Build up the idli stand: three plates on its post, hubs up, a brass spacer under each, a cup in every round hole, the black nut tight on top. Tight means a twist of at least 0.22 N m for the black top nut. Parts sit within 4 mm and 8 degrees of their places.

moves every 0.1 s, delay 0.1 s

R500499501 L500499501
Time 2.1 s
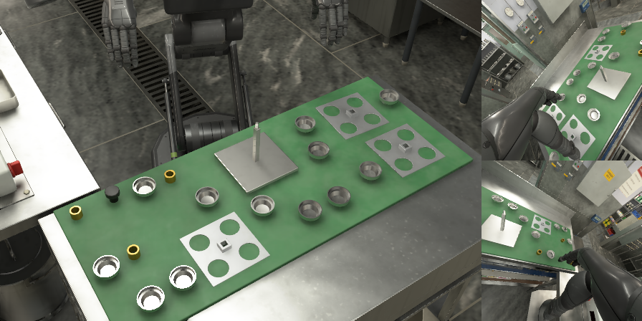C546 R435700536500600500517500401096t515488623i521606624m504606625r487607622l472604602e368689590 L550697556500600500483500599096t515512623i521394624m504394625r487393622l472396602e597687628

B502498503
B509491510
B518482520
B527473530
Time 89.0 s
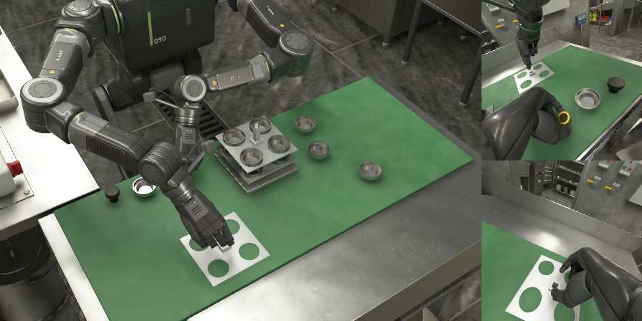C546 R492754438529594519555500416020t515522625i516572625m506543575r490540566l479539560e394702487 L457763491464593489470500595012t515472624i515433625m506457573r490460564l479461558e536719561

L503487502t500492498m500500497r500500497
L509478504500499500500m500500497l500500498
L517470506500497500500m500500497r500500497l500500498
L528464509500493500500e518479509
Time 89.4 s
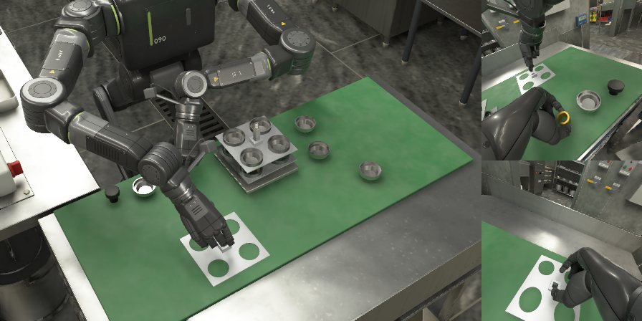C546 R492754438529594519555500416020t515522625i516572625m506543575r490540566l479539560e394702487 L458759492464593489469500595012t515472624i516433625m506457569r490460561l479461555e537717561

L537461511500488500500m500500497r500499497l500499498e521477512
L543461513500485500500e524477516
L546463514500484500500t501492498m500500497r500499498l500499498e524480518
L549466515500485500500e524481521
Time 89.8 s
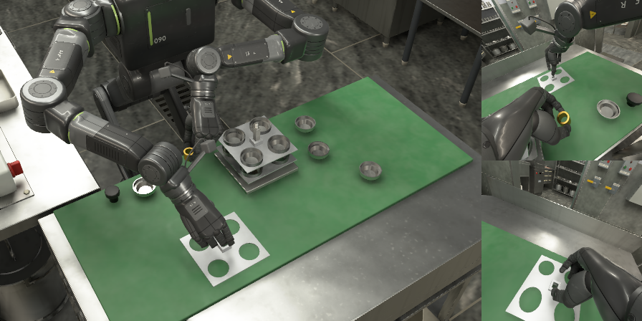C546 R492754438529594519555500416020t515522625i516572625m506543575r490540566l479539560e394702487 L472745495466593484456500590012t515472624i515433625m506457566r490459558l478460553e546709566

L550469515500485499500e524483523
L551470515500484500500m500499499r500499499l500499499e522484524
L550472515500485500500e521485525
L548476514501486500500
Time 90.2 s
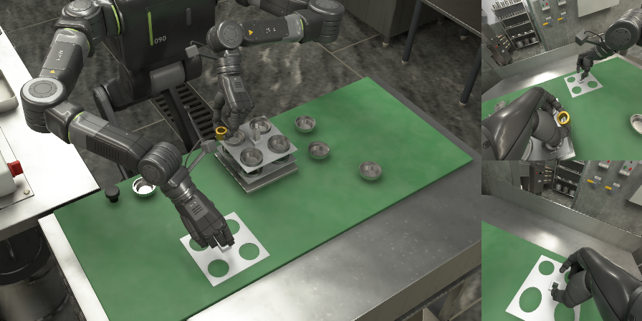C546 R492754438529594519555500416020t515522625i516572625m506543575r490540566l479539560e394702487 L492732500471593476438500578012t515472624i515433625m506456564r490459557l478459551e555702575

L542481513501489500500m500499499r499498499
L530488510500494500500
L519494506
L509499503500499499500
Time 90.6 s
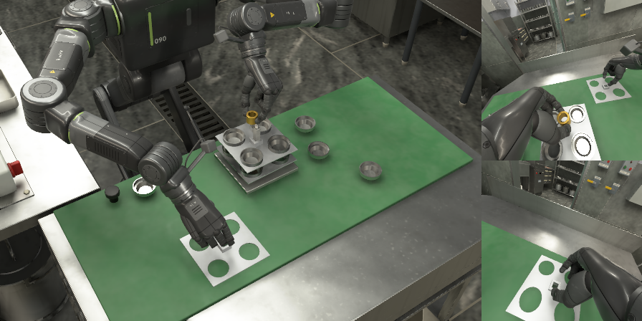C546 R492754438529594519555500416020t515522625i516572625m506543575r490540566l479539560e394702487 L509725505474593472427500568012t515472624i515433625m506455563r490457556l478458551e562699585

hold
L500499501
hold
hold
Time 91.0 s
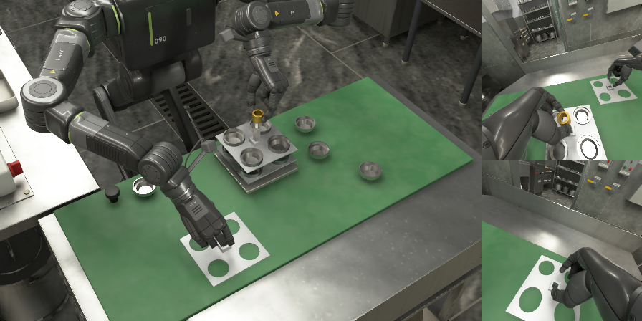C546 R492754438529594519555500416020t515522625i516572625m506543575r490540566l479539560e394702487 L511725505475593472426500567012t515472624i515433625m506455562r490457556l478458551e563699586

L499504502500500501500
L498509502501500501500
L499513502501500501500
L499512502
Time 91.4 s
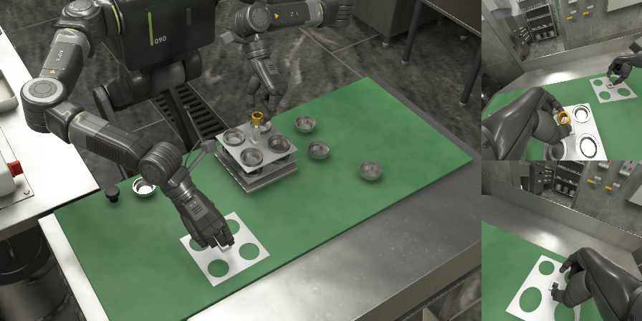C546 R492754438529594519555500416020t515522625i516572625m506543575r490540566l479539560e394702487 L511727506474593473426499567012t515472624i515433625m506455562r490457556l478458551e563700586

L500510502
L500507501
L500506501
L500505501
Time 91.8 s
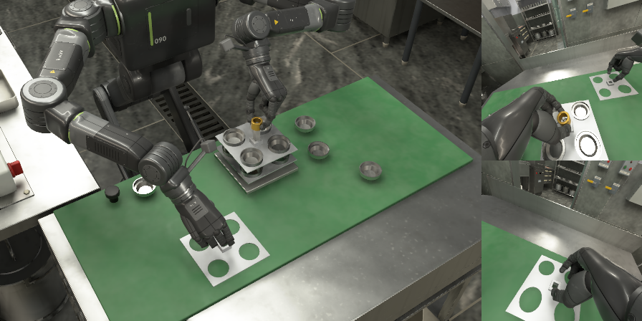C546 R492754438529594519555500416020t515522625i516572625m506543575r490540566l479539560e394702487 L511731506474593473426499567012t515472624i515433625m506455562r490457556l478458551e564703586

hold
hold
hold
R500507502500499500500 L500503501t502490498i501510498
R500515502 L501507501t502488497i501512497e501502502
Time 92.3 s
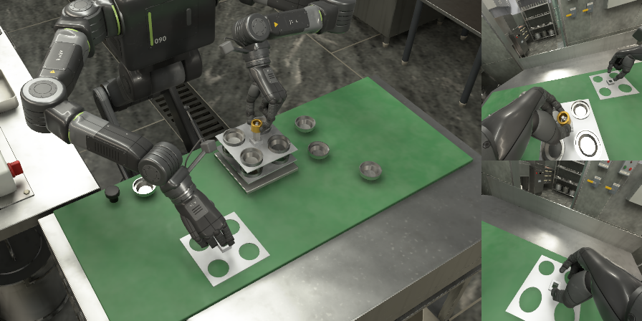C546 R492754438529594519555500416020t515522625i516572625m506543575r490540566l479539560e394702487 L511733506474593473426499567012t515472624i515433625m506455562r490457556l478458551e564704586

R499520502 L500513501e501505502
R500517501 L500515501e502507503
R500513502 L500514502t500488497i502512497
R500507502t500503500i500498500 L500509502t500491498i501509498
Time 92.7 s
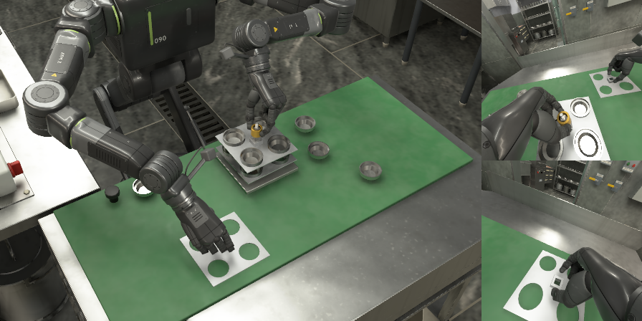C546 R491761439529594519555500417020t515522625i516572625m506543575r490540566l479539560e395706487 L511737505474593473426499567012t516471624i515433625m506455562r490457556l478458551e564705587

R500502502t500505500i500496500 L500503501t500497499i500503499
R499501501t500505500 L500502501t500501500i500499500
R500500501t500505500i500496500 Lt500501500i500499500
Rt500505500i500496500 Lt500502500i500498500
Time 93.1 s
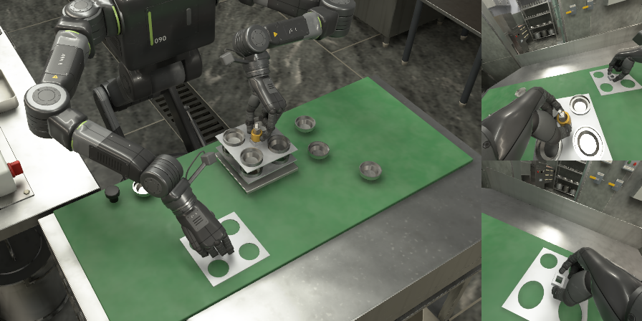C546 R492763439529594519555500417015t515526625i516569625m506543575r490540566l479539560e395707487 L511740505474593473426499567014t516472624i515432625m506455562r490457556l478458551e564707587

Rt500505500i500495500 Lt500502500i500498500
Rt500499500i500495500 L501498501t500506500i500495500m500501502r500501501l500501501
Rt500503499i500498499l500500499 L502493502i500497500m500501506r500501502
Rt500508498i500494498m500500498r500500499l500500498 L504487504r500502506l500501504
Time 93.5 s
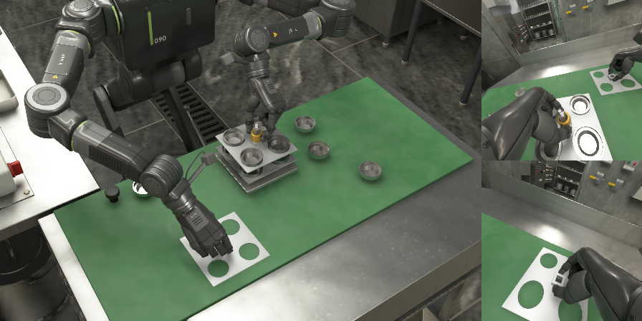C546 R491763439529594519555500417011t515528625i516566626m506543575r490540566l479539560e395707487 L511740506474593473426499567018t516475624i515430625m506455563r490457556l478459551e564707587

Rt501514496i501490497m500500497r500500497l501500497 L509482506m500500506r500501504
Rt501515496i501489497m500500497 L516481505501501499500t499503500i500498500m500500506r500501507l501501506
Ri502488497m500500497r500500497l501501497 L531487502503501498500t499508500i500492500
R500498501t501511497i502490497m500500497r500500497 L544495497505500496500t499513500i500487500m500501503r500501504l501501504
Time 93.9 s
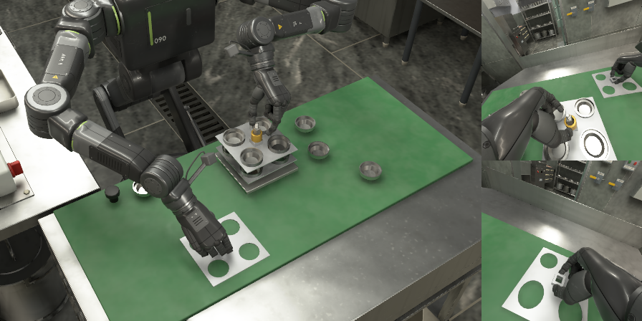C546 R492763439529594519555500417010t515530624i515565625m506543572r490540563l479539557e395707487 L516734507475593474426499568024t515480624i515426625m506456572r490459563l478460556e567704592

R500494501t501507498i501494498m500500497l501500498 L555503494506500494500t500512500i500488500m500500502e508495517
R500488502t500506499i500495499m500500497r500500497l500500498 L556507492506500493500r500500501e505495512
R501476505m500500497r500501498l500500498 L558510491507500493500
R502466509m500500497 L556512491507500493500
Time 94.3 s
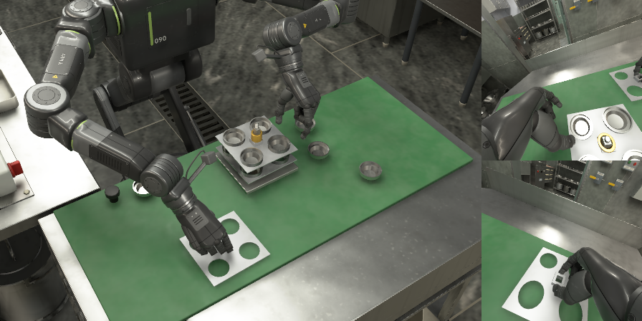C546 R492762439529594519555500417010t515530624i516565625m506544569r490540561l479540555e395706487 L535735505481596481426499568042t515492625i515414625m506456574r490460565l478461559e569702597

R504457517i501493498m500501498l500501499 L556515491507500492500
R507453526t501508498i501492498r500501499l500501499 L556516490506500492500
R509453534t501509497i501491497m500501498r500501498e496473502 L555517490506500493500
R511456540t502511497i502490497l500501498 L554518490506500493500
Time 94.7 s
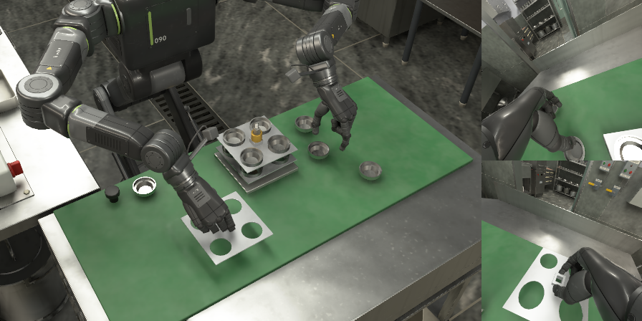C546 R493747445529594519555500417011t514529625i515565625m506544566r490541559l478541553e392699487 L558741501490599491427499568044t515494624i515413625m506456574r490460566l478461559e569703597

R512461544500500501500t502512497i502489497m500500498r500501498 L549518490505500493500
R513465547t502513497i502488497 L542517491504500494500e494502487
R513469549r500501499 L529514494
R513472551 L517509497501500498500
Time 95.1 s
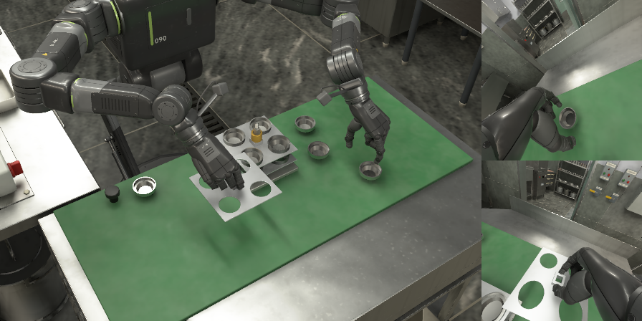C546 R498731462529594518555500417010t515530624i516565625m506545564r490542557l478542551e392689488 L579749497498600500427499568044t515494624i515413625m506456574r490459566l478461559e567705594

R513476553i502487496 L507505500
R515479555 L502501500
R515485555 L499499500
R515491555
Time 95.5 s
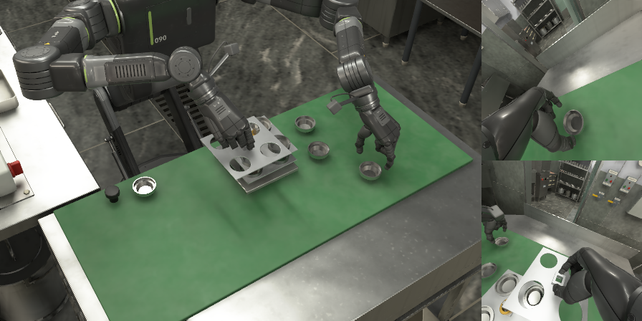C546 R504722482529594518555500416010t515530624i516565625m506545563r490542556l478542551e397682490 L584752496500600501427499568044t515494624i515413625m506456574r490459566l478461559e567705593

R513500550e523489504
R510507541500501500500e521491504
R506512527
R502512513
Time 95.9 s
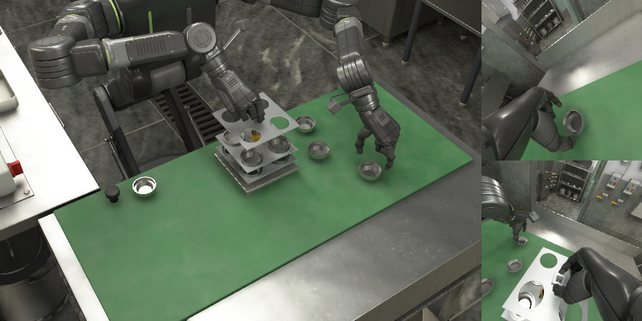C546 R509721502529594518555500416010t515530625i516565625m506545563r490542556l478542551e405677491 L584752496500600501427500568044t515494624i515413625m506456574r490459566l478461559e567706592

R500508504
hold
hold
hold
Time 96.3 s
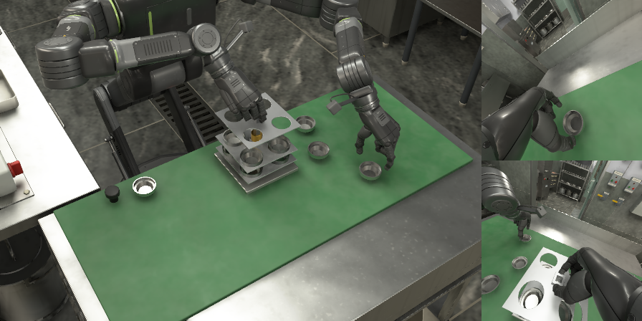C546 R510725505529594518554500416010t515530625i516565625m506545563r490542556l478542551e408677491 L584752496500600501427500568044t515494624i515413625m506456574r490459566l478461559e567706592

hold
hold
R498498499
L498499500
hold
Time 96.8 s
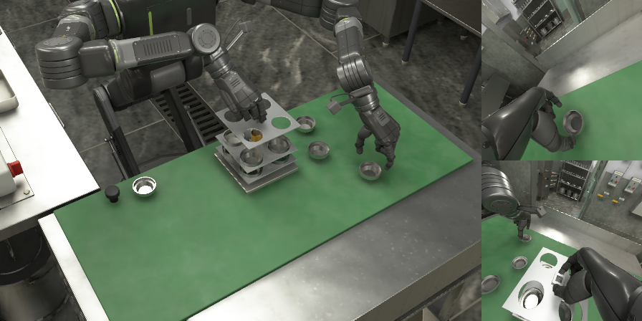C546 R510725505528594518554500416010t515530625i516565625m506545563r490542556l478542551e408678491 L584752496500600501427500568044t515494624i515413625m506456574r490459566l478461559e567706592

L498498500
hold
hold
R498504501
R498509501
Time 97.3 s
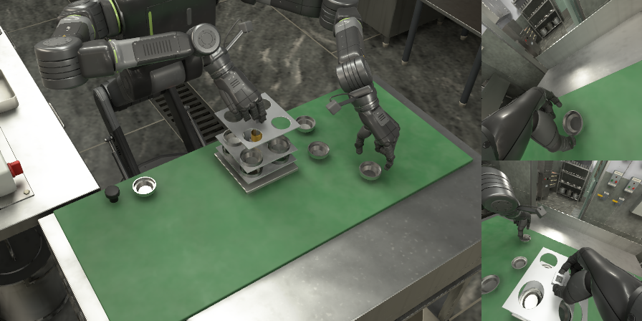C546 R510725505529594518554500416010t515530625i516565625m506545563r490542556l478542551e407678491 L583752496500600501427500568044t515494624i515413625m506456574r490459566l478461559e567706592

R499512501
R499511501
R499510501
R499508501
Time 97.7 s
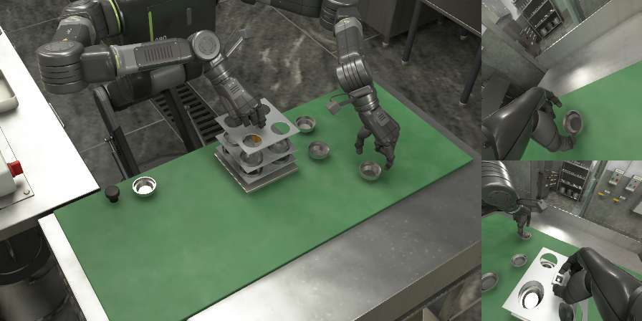C546 R510731505528594518554500416010t515530625i516565625m506545563r490542556l478542551e408680490 L583752496500600501427500568044t515494624i515413625m506456574r490459566l478461559e567706592

R499505500
R499504501
hold
R499500501
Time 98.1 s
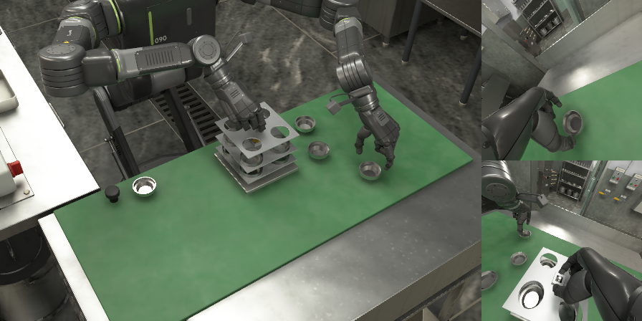C546 R510733505529594518554500416010t515530625i516565625m506545563r490542556l478542551e408681490 L583752496500600501427500568044t515494624i515413625m506456574r490459566l478461559e567706592

hold
hold
R499501500t501511497i501489497r499501499 L499509501
R499503500t501510497i501491498 L499519501
R499504500t501509497 L499524501
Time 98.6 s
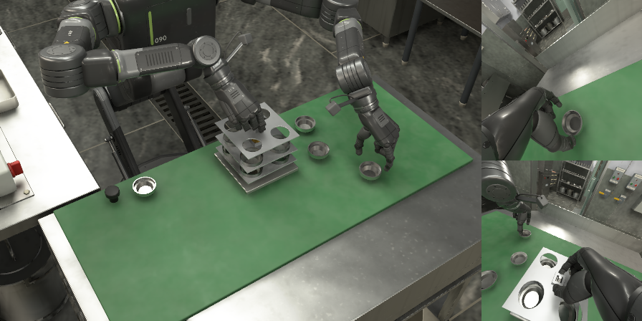C546 R510734505529594518554500416010t515530625i515565625m506545563r490543556l478542551e408682490 L583756496500600501427500568044t515494624i515413625m506456574r490459566l478461559e567708592

R499503501t501507498i501494498 L499519501499500500500t500497500i500503500
R499502501t500502499i500497499 L499512501t500495500i500506500
R498501501t500499501i500500499 L499505501
Rt500499500i500501500 Lt500496500i500505500
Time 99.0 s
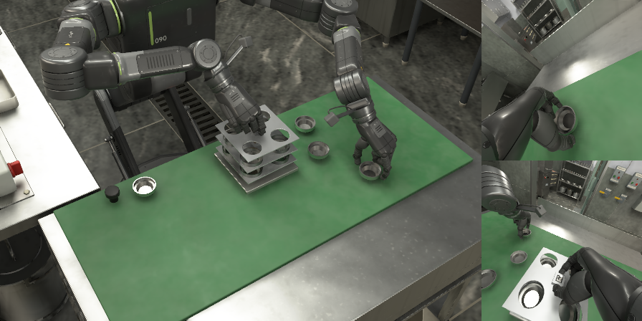C546 R510735505529594518554500416012t515529624i515566625m506545563r489543556l478542551e408683490 L584762496500600500427500568038t515490624i515418625m506456574r490459566l478461559e567711593

R499500500t500498500i500502500 Lt500497500i500505500
Rt500497500i500502500 Lt500497500i500505500
R499499499t500493500i500505500m500500502r500499501l500499501 Lt500499500i500502500
R498495499t500492500i500504500m500499506r501498503l500500503 Lt500495500i501505500m500500498r500500498l500500499
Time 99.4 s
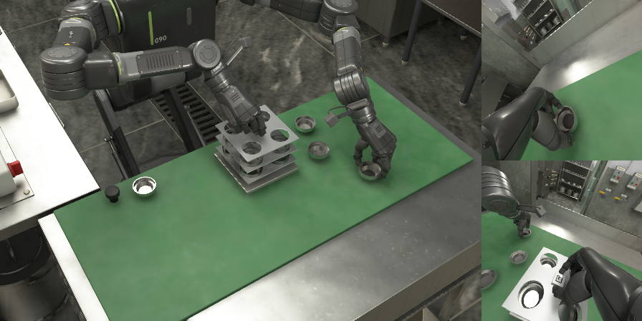C546 R510735505528594518554500416016t515527624i515569625m506545564r489543556l478542551e408683490 L583762496500600500427500568035t515489625i514421625m506456574r490459566l478461559e567711593

R496489498m500498507r501498507l500499504 Lt500493500i501506500m500500497r500500497l501500497
R492483497t500497500m500499507l501497504 Lt501492499i501508499m500500497
R486481495500501500500t500498500i500503500m500500505r500499503l501498505 L499498501t501492499m500500497r500500497
R476486491499501502500t500493500i500508500r500500502 L499494501m500500497r500500497l501499498
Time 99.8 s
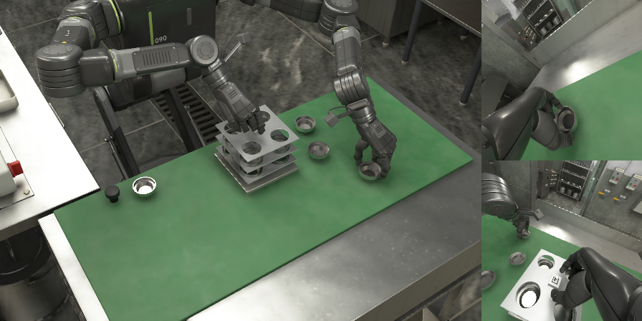C546 R508730503529594518554500416023t515520624i515572625m506543572r490541563l478539556e405681490 L584762496500600500427500568034t515488624i515422625m506456571r490460563l479461556e567711593

R465494488498500503500t500488500i500513500m500501502r500500502 L498489501m500500497l500500498
R456503486497500505500t500488500i500512500l500500502e462500501 L494480501m500500497r500500497l500500498
R452509484496500506500r500500502e460501503 L489472501m500500497l500499498
R451512484496500507500 L479464502e501482500
